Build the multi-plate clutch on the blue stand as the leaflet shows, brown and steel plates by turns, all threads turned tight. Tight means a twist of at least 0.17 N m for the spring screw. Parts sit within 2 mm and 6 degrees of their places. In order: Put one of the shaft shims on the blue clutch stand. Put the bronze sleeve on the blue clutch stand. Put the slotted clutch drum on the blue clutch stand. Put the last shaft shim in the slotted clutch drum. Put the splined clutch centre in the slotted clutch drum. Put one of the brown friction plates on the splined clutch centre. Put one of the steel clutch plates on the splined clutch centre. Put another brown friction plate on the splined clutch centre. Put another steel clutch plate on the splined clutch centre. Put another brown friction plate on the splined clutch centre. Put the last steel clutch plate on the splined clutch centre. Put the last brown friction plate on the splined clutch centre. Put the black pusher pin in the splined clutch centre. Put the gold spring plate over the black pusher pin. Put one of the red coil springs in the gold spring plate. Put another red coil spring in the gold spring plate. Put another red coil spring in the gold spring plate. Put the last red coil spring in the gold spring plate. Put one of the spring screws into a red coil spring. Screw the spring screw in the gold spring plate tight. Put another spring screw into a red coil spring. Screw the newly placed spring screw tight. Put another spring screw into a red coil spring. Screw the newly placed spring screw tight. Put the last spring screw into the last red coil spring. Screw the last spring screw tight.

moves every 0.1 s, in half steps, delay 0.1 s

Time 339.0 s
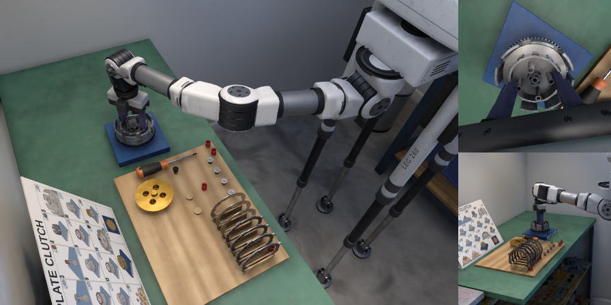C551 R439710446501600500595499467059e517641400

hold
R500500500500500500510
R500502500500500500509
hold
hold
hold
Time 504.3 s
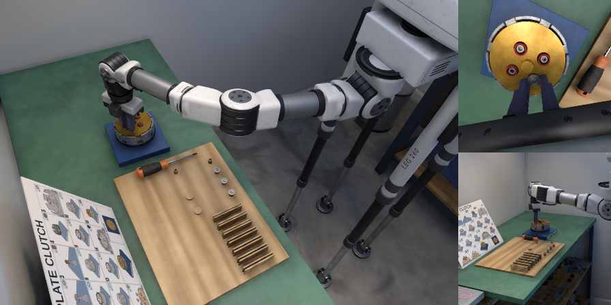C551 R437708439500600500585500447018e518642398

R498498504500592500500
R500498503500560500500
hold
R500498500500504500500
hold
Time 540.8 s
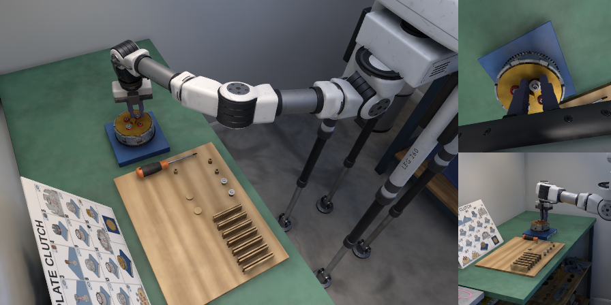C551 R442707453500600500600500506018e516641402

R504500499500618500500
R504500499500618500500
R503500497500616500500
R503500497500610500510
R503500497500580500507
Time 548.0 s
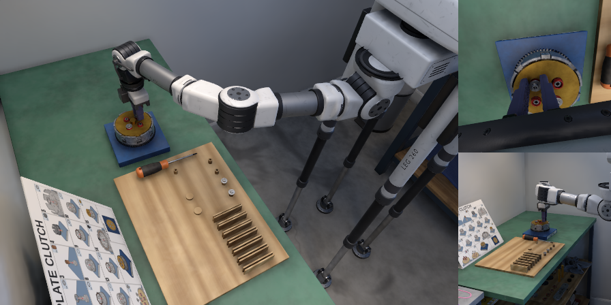C551 R443708452500600500546500411018e517643400

R498498501500472500500
R498500504500418500500
R498500504500390500500
R497500503500384500500
R496500501500382500500
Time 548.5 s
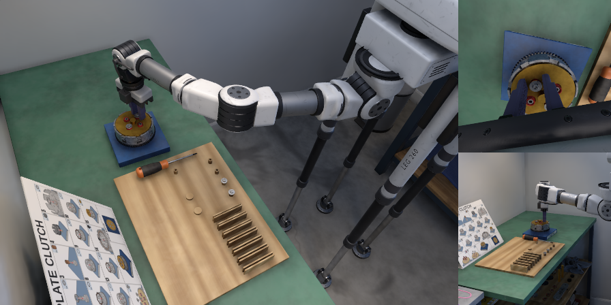C551 R442707453500600500590500456025e517642401

R494502499500382500500
R494500499500384500500
R496500498500390500474
R497500500500420500500
R499500498500454500500
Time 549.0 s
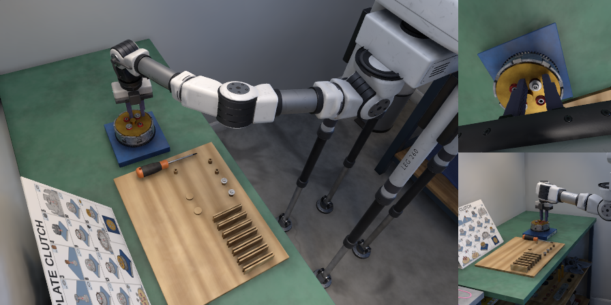C551 R441707453500600500590500543025e516641402

R500500500500482500500
hold
hold
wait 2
R501500502500546500500
R504500502500592500500
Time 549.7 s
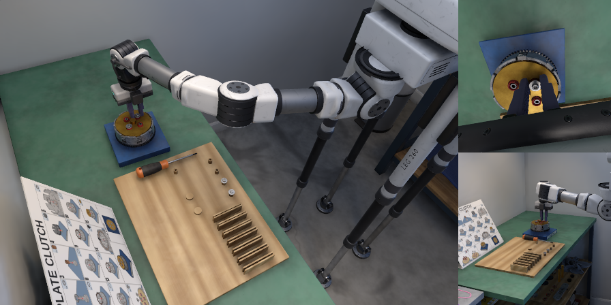C551 R441707453500600500584500554018e516640403

R504500502500614500500
R504500499500616500500
R504500499500616500500
R504500499500616500500
R503500497500616500500
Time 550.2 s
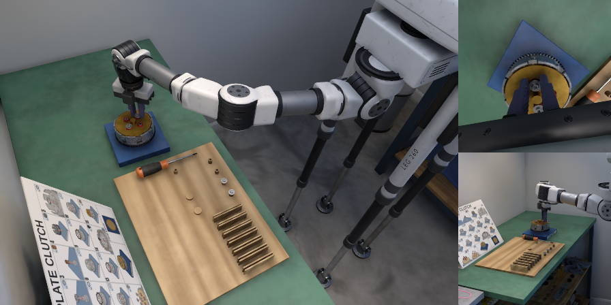C551 R442707453500600500590500456018e517642401

R503500497500612500510
R503500497500580500507
R502498499500538500500
R498498501500472500500
R498500504500418500500
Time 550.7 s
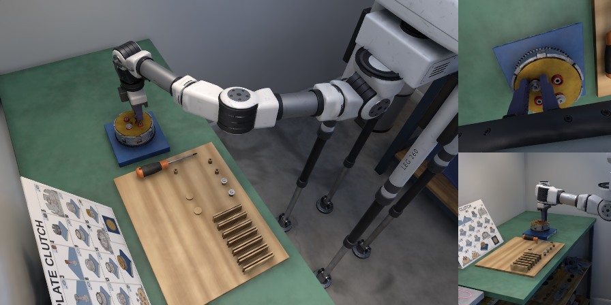C551 R443707452500600500544500410025e517643400

R498500504500390500500
R497500503500384500500
R494500499500382500500
R494500499502384499500
R494500499502384499500
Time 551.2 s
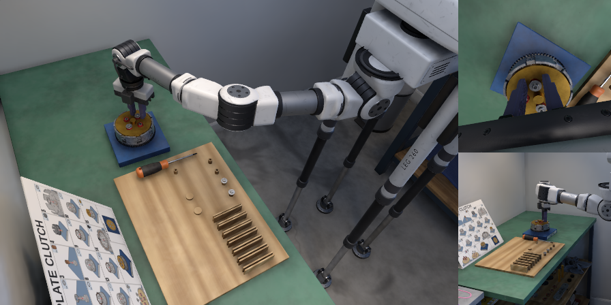C551 R442707453500600500599500486025e516641402

R497500500500390500474
R497500500500420500500
R500500500500462500500
R500502500500526500500
R503500500500582500500
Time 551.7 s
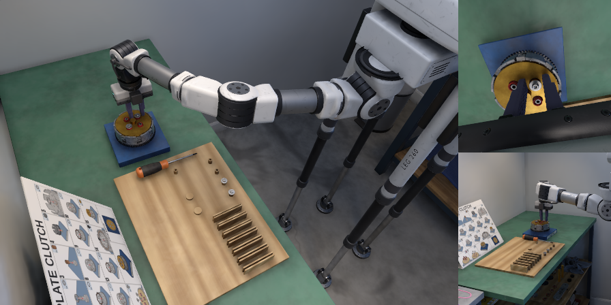C551 R441707453500600500586500550025e516641402

R504500502500612500500
R506500501500616500500
R504500499500616500500
R504500499500616500500
R503500497500616500500
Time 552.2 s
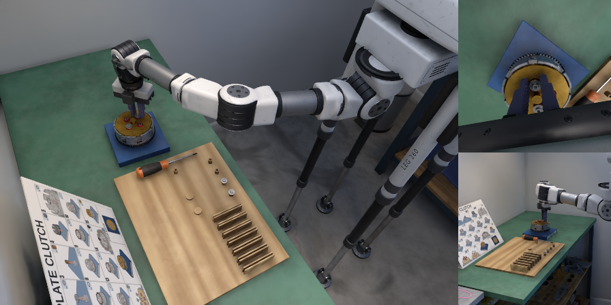C551 R442707453501600500590500456018e516642401

R503500497500612500510
R502500499500582500507
hold
R498500501500472500500
R498500501500418500500
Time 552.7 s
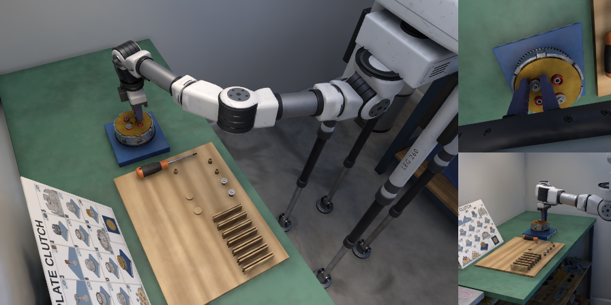C551 R443707452501600500544500410029e517643400

R497500503500390500500
R497500503500384500500
R496500501500382500500
R494500499500382500500e501488504
R496500501500384500500
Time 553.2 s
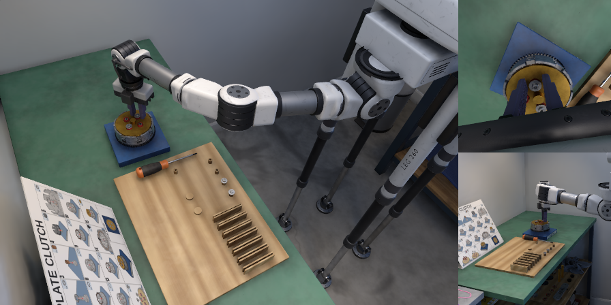C551 R442707453501600500599499486025e516641402

R496500501500390500474
R497502500500420500500
R499500498500462500500
R501498502500528500500
R503498500500582500500
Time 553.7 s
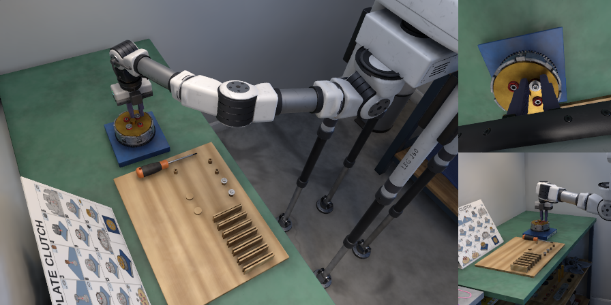C551 R441707453501600500586499550019e516640403

R504498502501612502500
R504498499501616502500
R504498499498616501500
R504498499498616501500
R503498497500618500500
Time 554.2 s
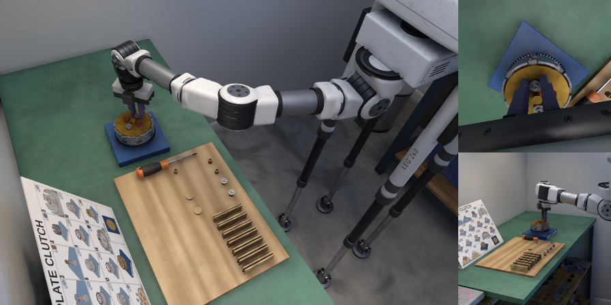C551 R442708453500600500594500465018e516641401

R503498497500612500510
R503498497500580500507
R502498499500538500500
R498498501500472500500
R498498504500418500500
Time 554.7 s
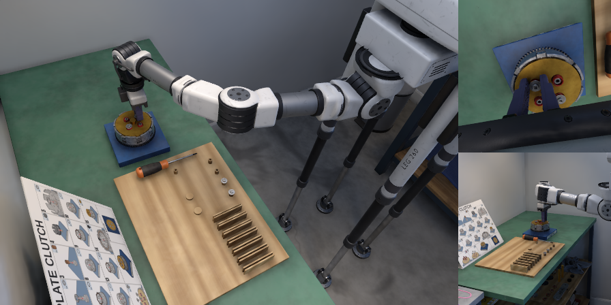C551 R443708452500600500542500409018e517642400

R498500504500388500500
R497502503500384500500
R496500501500384500500
R494500499500384500500
R494500499500382500500
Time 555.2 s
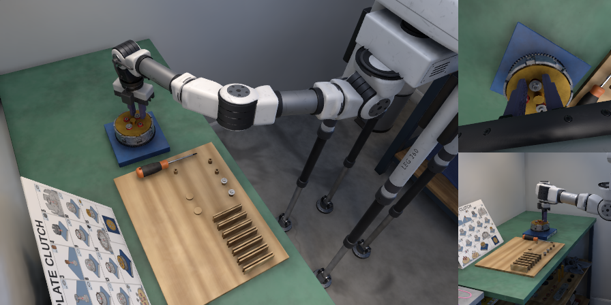C551 R442707453500600500599500485025e516641402

R496502498500390500474
R497500500500420500500
R499500498500454500500
hold
R500500500500494500500
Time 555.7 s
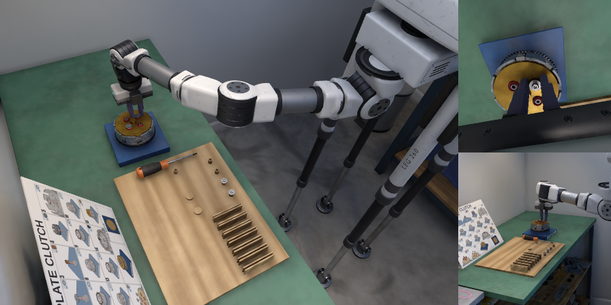C551 R441707453500600500585500553019e516640403

hold
hold
hold
hold
R501500502500540500500
R504500502500578500500
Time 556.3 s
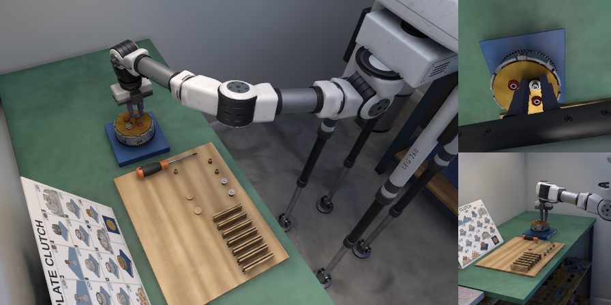C551 R441707453500600499589500546018e516640403

R504500502500596500500
R503500500502598499500
R504500499500598500500
R504500499500598500500
R504500499500598500500
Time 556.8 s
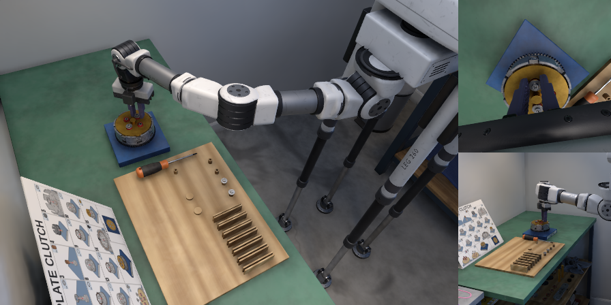C551 R442707453500600500593500462018e517642401

R503500497500598500500
R503498497500598500500
R503498497499592498500
R502498499500560500500
R500498500500524500500
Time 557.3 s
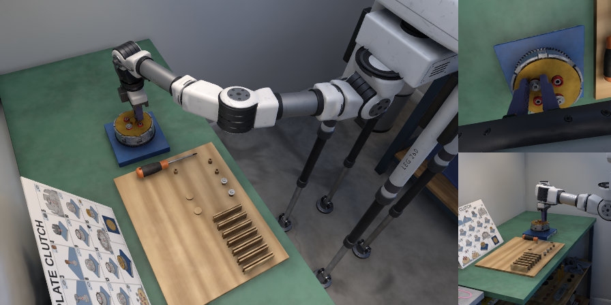C551 R443707452500600500542500409018e517642400

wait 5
R501496502
hold
hold
R501496502500500500510
R501496502500500500507
hold
hold
hold
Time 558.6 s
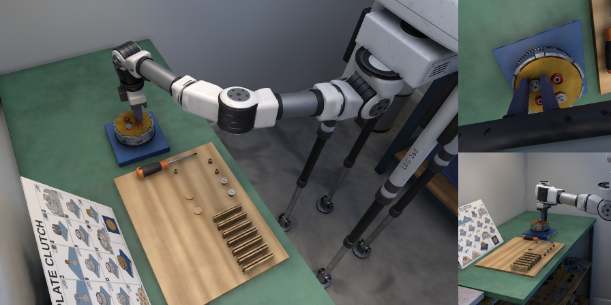C551 R443707452500600500539500408018e517643400

R500500500
R500502500500476500500
R498502501500432500500
R497500503500398500500
R495500504500384500500
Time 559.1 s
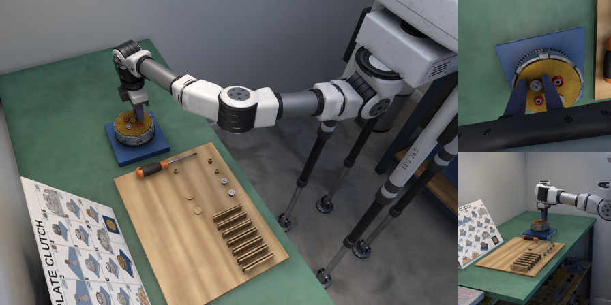C551 R443707453500600500565500424025e517642401

R496500501500382500500
R494500499500384500500
R496500498500384500500
R497502500500384500500
R497502500500402500474
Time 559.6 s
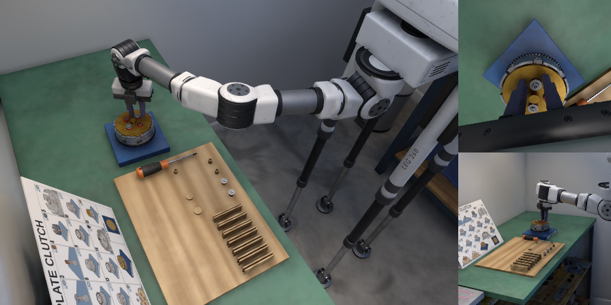C551 R442707453500600500599500517025e516641402

R497500500500438500500
R500500500500490500500
R503500500500548500500
R504500502500584500500
R504500502500598500500
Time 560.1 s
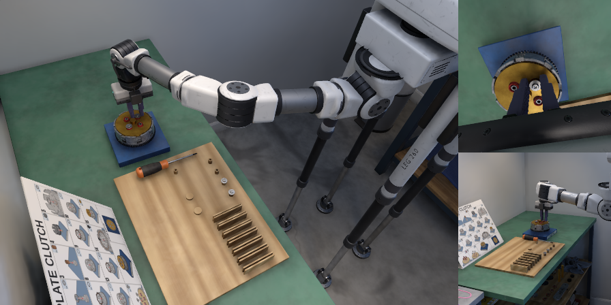C551 R441707453500600500595500531019e516641402

R506500501500600500500
R504500499500600500500
R503500497500598500500
R503500497499598498500
R503500497499598498500
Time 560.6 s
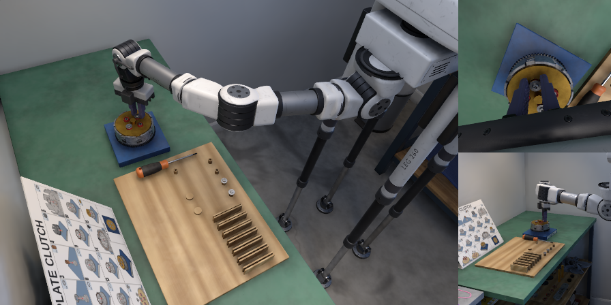C551 R443707453500600500585500447019e517642401

R502500499500600500500
R500498497500580500500
R500498500500542500500
hold
hold
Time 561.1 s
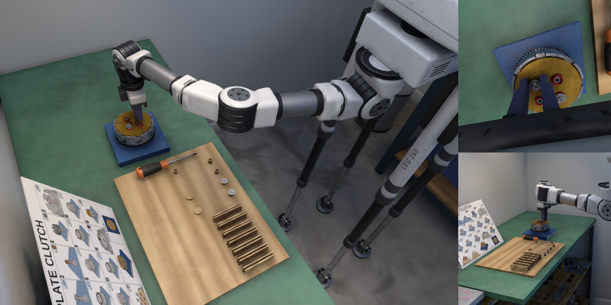C551 R443707452500600500539500408018e517643400

R498500501500500500510
R498500501500500500507
hold
R500500500
R502500499501494502500
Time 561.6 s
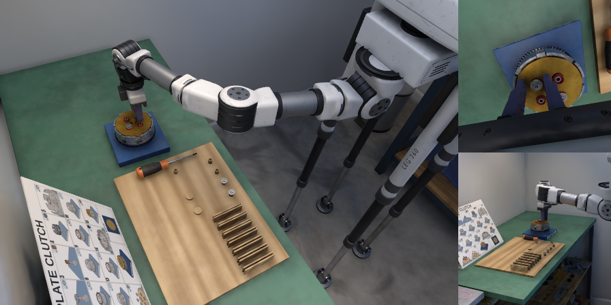C551 R443707453500600500539500408027e517643401

R500500500501454502500
R497500503500412500500
R497502505502388499500
R497502503500384500500
R496500498500384500500
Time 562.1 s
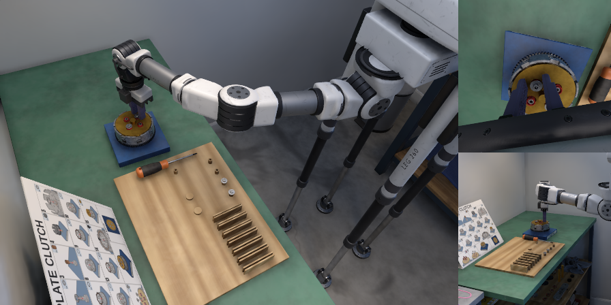C551 R442707453500600500590500456025e516642401

R496498501500384500500
R496500501500384500500
R496500501500390500474
R496500498500420500500
R499500498500460500500
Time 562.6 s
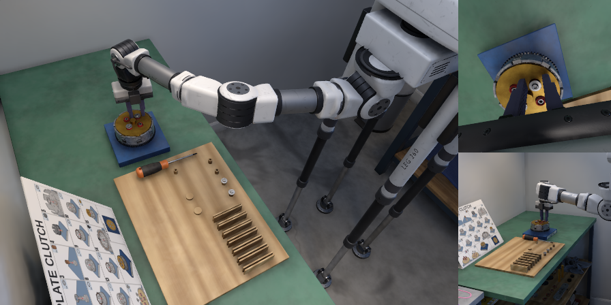C551 R441707453500600500588500547025e516641403

R502502499500520500500
R504502502500568500500
R504500502500594500500
R504500502500598500500
R504500499500598500500
